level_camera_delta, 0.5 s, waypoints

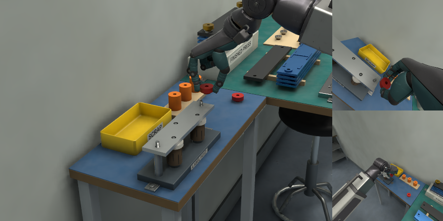R 76 456 1011, 0 100 0, -90 0 43, 23, tips 15 29 122, 24 68 123, 6 66 123, -8 29 65, -16 31 57. Base. Camera 575, -2 45 89, 100 4 0

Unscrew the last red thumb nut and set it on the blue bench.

R527552546500507500486t502516495i498490498m500493497r500500498l501500501
